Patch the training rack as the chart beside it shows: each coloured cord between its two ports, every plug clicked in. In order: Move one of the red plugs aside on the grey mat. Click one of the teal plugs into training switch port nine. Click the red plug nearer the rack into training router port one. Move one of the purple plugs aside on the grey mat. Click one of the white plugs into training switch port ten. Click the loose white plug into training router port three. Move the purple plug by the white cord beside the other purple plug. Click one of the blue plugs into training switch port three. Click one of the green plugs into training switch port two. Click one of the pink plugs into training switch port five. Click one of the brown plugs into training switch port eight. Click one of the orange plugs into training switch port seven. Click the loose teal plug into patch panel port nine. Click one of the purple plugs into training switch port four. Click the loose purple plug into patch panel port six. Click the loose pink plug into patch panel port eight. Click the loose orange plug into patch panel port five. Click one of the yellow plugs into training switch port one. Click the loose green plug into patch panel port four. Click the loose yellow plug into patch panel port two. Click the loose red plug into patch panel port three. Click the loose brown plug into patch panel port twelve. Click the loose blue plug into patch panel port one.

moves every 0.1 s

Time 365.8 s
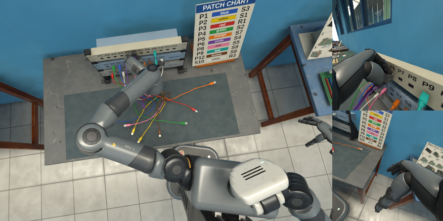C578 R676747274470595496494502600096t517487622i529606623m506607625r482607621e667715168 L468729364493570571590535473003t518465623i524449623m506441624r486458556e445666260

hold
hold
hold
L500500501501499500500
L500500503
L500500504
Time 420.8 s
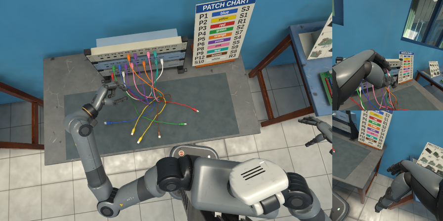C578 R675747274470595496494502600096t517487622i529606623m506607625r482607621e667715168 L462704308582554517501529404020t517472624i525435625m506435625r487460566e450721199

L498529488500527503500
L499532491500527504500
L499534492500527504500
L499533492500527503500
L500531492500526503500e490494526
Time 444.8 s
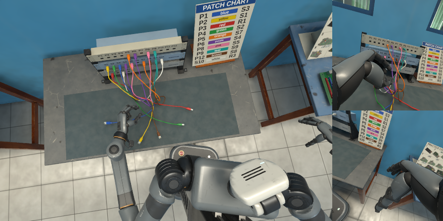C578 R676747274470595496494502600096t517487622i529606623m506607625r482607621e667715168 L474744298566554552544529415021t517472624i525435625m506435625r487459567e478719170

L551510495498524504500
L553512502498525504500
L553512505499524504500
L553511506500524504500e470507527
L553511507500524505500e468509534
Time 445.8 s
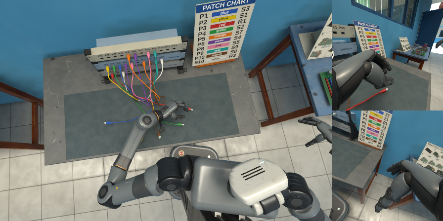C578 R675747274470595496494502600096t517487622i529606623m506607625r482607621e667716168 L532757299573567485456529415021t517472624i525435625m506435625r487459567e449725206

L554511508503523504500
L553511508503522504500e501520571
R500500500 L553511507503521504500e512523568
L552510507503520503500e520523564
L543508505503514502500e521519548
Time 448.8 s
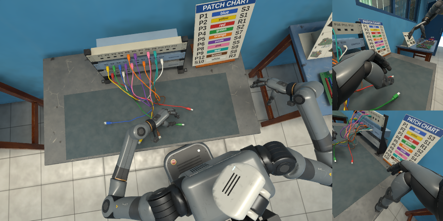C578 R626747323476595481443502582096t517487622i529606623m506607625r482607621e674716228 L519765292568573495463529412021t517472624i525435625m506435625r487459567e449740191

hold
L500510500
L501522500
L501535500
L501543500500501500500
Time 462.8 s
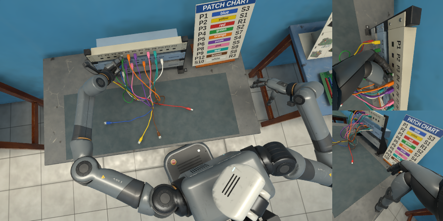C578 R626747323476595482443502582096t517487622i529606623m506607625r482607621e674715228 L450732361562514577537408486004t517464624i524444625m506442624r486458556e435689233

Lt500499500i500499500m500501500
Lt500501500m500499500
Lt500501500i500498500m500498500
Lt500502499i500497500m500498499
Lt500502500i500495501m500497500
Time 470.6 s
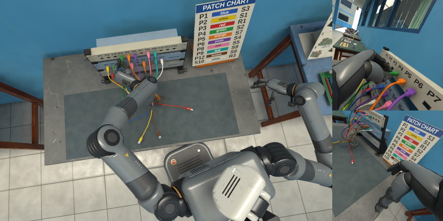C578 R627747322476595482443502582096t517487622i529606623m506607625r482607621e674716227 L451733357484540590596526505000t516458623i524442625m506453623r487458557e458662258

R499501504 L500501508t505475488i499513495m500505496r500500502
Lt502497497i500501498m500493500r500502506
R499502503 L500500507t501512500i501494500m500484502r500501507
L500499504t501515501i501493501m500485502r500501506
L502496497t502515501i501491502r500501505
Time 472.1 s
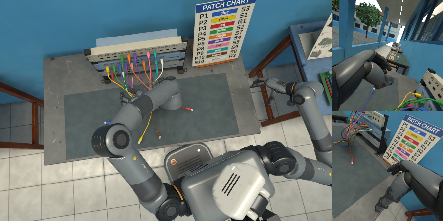C578 R626747323476595481443502582096t517487622i529606623m506607625r482607621e674716228 L461720312431552551570527567021t517472624i525435625m506435625r487460567e467648257

R501500499 L515500453496473496500e525486506
L515501453496472496500e523486503
L514504454496472495500e521488502
L512513457497472495500e512497504
L511523461498472495500e498511508
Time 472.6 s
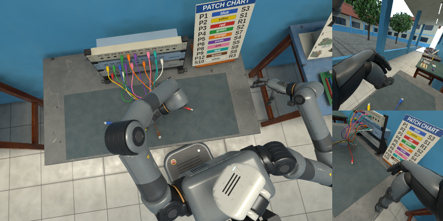C578 R627747323476595481443502582096t517487622i529606623m506607625r482607621e674716227 L469723286420559510531528591021t517472624i525435625m506435625r487460567e478642259

L507535470498472495500
L504544480498472495500
L501549489499473494500
L500551494500473494500
L500552495500473495500
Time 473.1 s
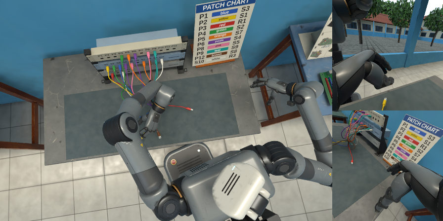C578 R626747323476595481443502582096t517487622i529606623m506607625r482607621e674716227 L471748276431565469485529595021t517472624i525435625m506435625r487460567e470661267

L499551496501473495500
L497552498502474495500
L497552499502474495500
L497552499503474495500
L497549500503476496500
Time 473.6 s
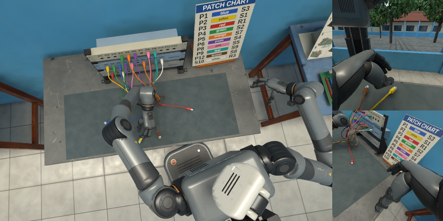C578 R626747323476595481443502582096t517487622i529606623m506607625r482607621e674716227 L471776274458571443444529578021t517472624i525435625m506435625r487460567e462686268

L497541500503483497500
L498532500502491498500e496529494
L500520500e497521494
L500511499501499500500e498512497
L500504500e499503499
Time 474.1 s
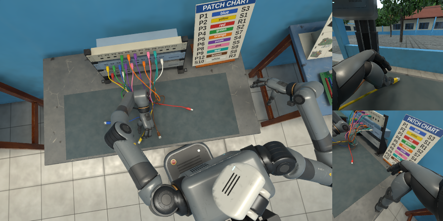C578 R626747323476595481443502582096t517487622i529606623m506607625r482607621e674715227 L471788274467573440435529571021t517472624i525435625m506435625r487460567e459700265

Le499501499
L500500500
hold
L499501499
L497502495503500498500
R500500500 L494505491506500496500
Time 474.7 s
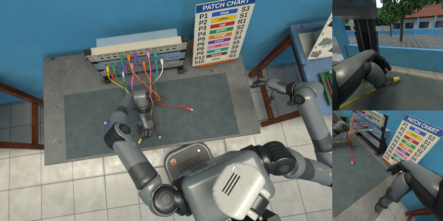C578 R627747323476595481443502582096t517487622i529606623m506607625r482607621e674715227 L471789273468574441436528571021t517472624i525435625m506435625r487460567e458700264

L492510488509500495500
L493514488510500495500e481497483
L495515492507499496500e485506484
L497514496504499498500
L499511499
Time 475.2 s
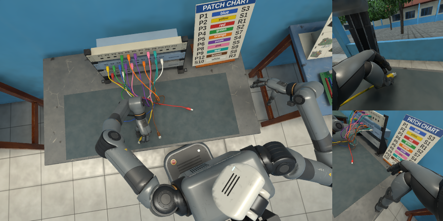C578 R626747323476595481443502582096t517487622i529606623m506607625r482607621e674716227 L468796269474584452437523574021t517472624i525435625m506435625r487460567e451700257

L500507500
hold
hold
hold
hold
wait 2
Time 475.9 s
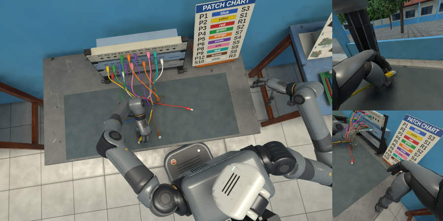C578 R626747323476595481443502582096t517487622i529606623m506607625r482607621e674716227 L468798269474584452437523574021t517472624i525435625m506435625r487460567e451701258

L500499500
hold
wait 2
L501501499
L501502498
hold
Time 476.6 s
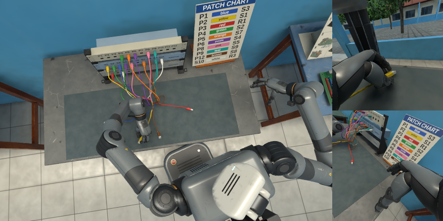C578 R626747323476595481443502582096t517487622i529606623m506607625r482607621e674716227 L468798268474584452437523574021t517472624i525435625m506435625r487460567e451701257

L500500499
hold
Lt499499500
Lt499497500i500504500m500503500
L500501499t500495500i499507500m500505500
L500502499t500495500m500505500
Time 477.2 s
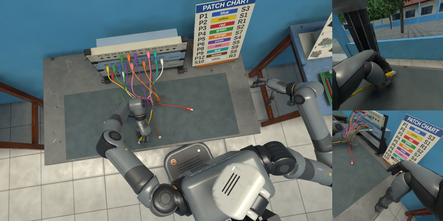C578 R626747323476595481443502582096t517487622i529606623m506607625r482607621e674716227 L468798268474584452437523574015t517469624i525438625m506438625r487460567e451701257

L500502499t500495500i499507499m500505500
L500502499t500495500i500501499m500505500
Lt500500499m500506500
L500503498t500495498i500504499m500502499
Lt500488496i499507498m500504497r500500498
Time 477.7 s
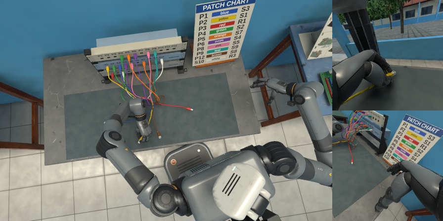C578 R627747323476595481443502582096t517487622i529606623m506607625r482607621e674716227 L469798268474584452437523574009t517468624i524443624m506443625r487460567e451701257

Lt501481494i499509497m500505496r500500497
Lt501481494m500507497r500500497
Lr500500497
Lr500500497
Lr500500497
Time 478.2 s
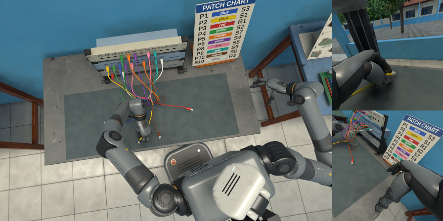C578 R627747323476595481443502582096t517487622i529606623m506607625r482607621e674716227 L468799268474584452437523574006t517466623i524443624m506442624r487460562e451701257

L499500499
L500492499i499508497r500500497
L500480500500502500500
L501464501499509499500t502489497i500506498m500506497r500499498
L502453502498517499500r500499498
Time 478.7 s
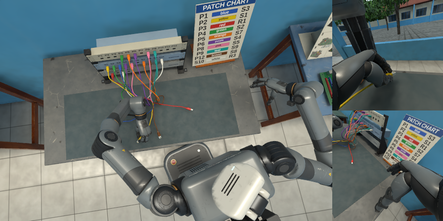C578 R626747323476595481443502582096t517487622i529606623m506607625r482607621e674716227 L468788268471584454444524580007t517466623i524443624m506442625r487459558e449695257

L502448504498523500500t502488496
L501448507497526500500t502486496i499507498m500507497r500499499
L500449511497527501500t502484495i499508498r500498499
L498451514497527501500i499508497m500508496e516462508
L497452517497528501500t502483495i499509497m500509496e516464506
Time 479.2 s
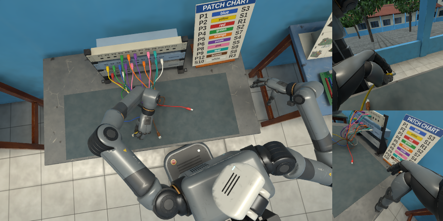C578 R626747323476595481443502582096t517487622i529606623m506607625r482607621e674716227 L467760274452583471488527596006t517465623i524444625m506442624r486457556e453674259

L496454519497528502500t502483494e515468503
L496458522497527502500e516470502
L495462527497527502500e524465504
L493467532497527502500e526468504
L490471538498527502500
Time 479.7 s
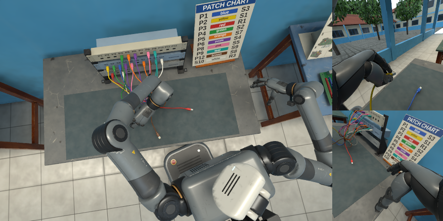C578 R627747323476595481443502582096t517487622i529606623m506607625r482607621e674715227 L463739290441581495536532588006t517465623i524443625m506442625r486457556e464656261

L486478542499527503500
L482484545499527503500
L479488543499527503500
L478488539499527503500
L478486533500527503500
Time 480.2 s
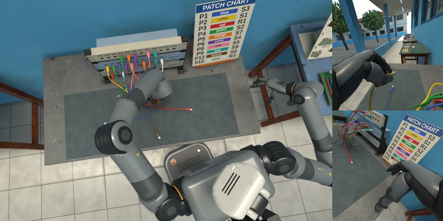C578 R626747323476595481443502582096t517487622i529606623m506607625r482607621e674716227 L452731314442578522572537559006t517465623i524444625m506442625r486457556e469649259

L478484530500528502500
L478484530500528502500
L477486532501527503500e482494479
L479491535501527503500e475504480
L480495538501528502500e475509482
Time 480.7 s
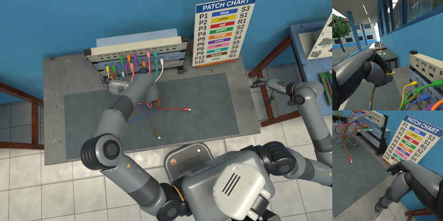C578 R627747323476595481443502582096t517487622i529606623m506607625r482607621e674716227 L442724333457576548590540517006t517465623i524444625m506442625r486457556e461645249

L482503541501527502500e482510490
L485508543502525502500t502484495i499510496
L489512538502518502500
L493512530501510501500
L496508519
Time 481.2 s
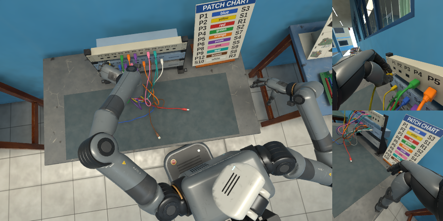C578 R626747323476595481443502582096t517487622i529606623m506607625r482607621e674716227 L436729353473575560589543487006t517466624i524444625m506443624r486457556e456651250

L498504509501501499500
L499502503t501486495i499508497m500507497
L499501500t501488496i499507497m500505497
hold
hold
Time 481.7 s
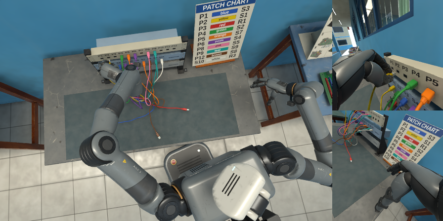C578 R626747323476595481443502582096t517487622i529606623m506607625r482607621e674716227 L436730354473575561590542487007t517466624i524444625m506443624r486457556e457653252

Lm500505498
L500500500
hold
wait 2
L500500501
L498501504501502498500
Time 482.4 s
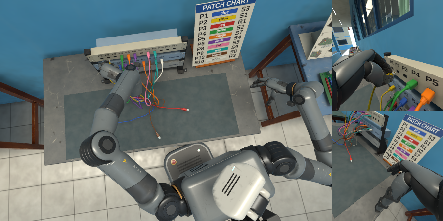C578 R626747323476595481443502582096t517487622i529606623m506607625r482607621e674716227 L436730354473575561590542487007t517466624i524444625m506443624r486457556e457653252

L497501508502503497500
L497501507502502498500
L498500504
L500500503
L500499504
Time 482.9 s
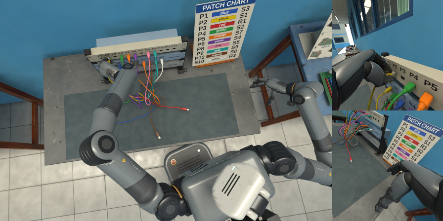C578 R626747323476595481443502582096t517487622i529606623m506607625r482607621e674716227 L435730357477574563591540486007t517466624i524444625m506443624r486457556e456654252

L500500505
L499501506
L499501506t502487496
L499502507t502485495i499508497m500506498
Lt503483495i499509497
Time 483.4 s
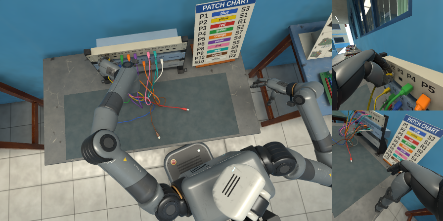C578 R626747323476595482443502582096t517487622i529606623m506607625r482607621e674716227 L435730359477574563591540486006t516466624i524445624m506443624r486457556e457656254

Lt503482494m500507497
hold
hold
Lt501491498i500504499m500503499
Lt499500500i500499500m500500501
Lt500501500m500499500
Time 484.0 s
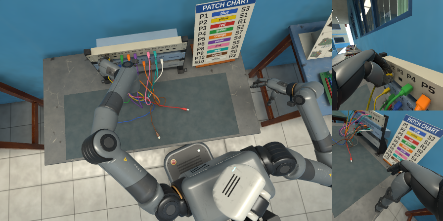C578 R626747323476595482443502582096t517487622i529606623m506607625r482607621e674716227 L435730359477574563591540486008t516468624i524445624m506442625r486457556e457656254

Lt500501500i500498500m500498500
Lt500501499i500496500m500497499
Lt500502500i500495501m500497500
Lt500505499i501489501m500494500r500502504
Li501487501r500503506
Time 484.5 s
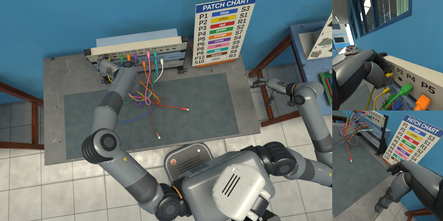C578 R626747323476595482443502582096t517487622i529606623m506607625r482607621e674716227 L435730360477574563591540486016t516472624i524443623m506437625r487458558e457656254

Lt501501500i501486502r500502507
Li501486502r500501506
Lt500498500i501485503r500500504
Li501485503
L498499502t500499500i501485504r500500501
